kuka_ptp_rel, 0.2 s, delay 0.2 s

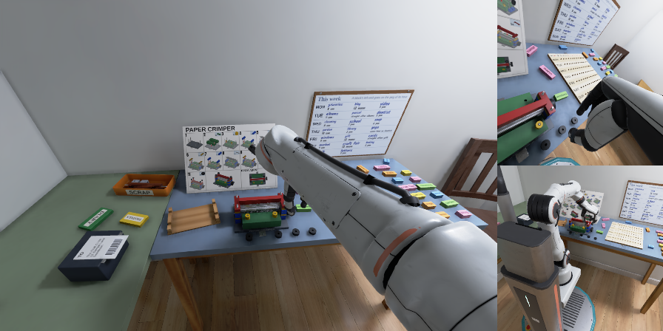R joints -8 -23 122 -60 83 56, 451 -61 135, 1 1 -100, 48 -88 0, 20, tips 21 37 176, 22 93 178, 9 62 105, -14 58 94, -31 55 85. Torso joints 290. Base. Camera 29 147 577, 84 -9 -54, -11 -99 0

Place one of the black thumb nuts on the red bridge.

PTP_REL {A1 -0.75, A2 3.36, A3 -0.51, A4 -1.73, A5 3.83, A6 6.79}
GRIP(19.8)
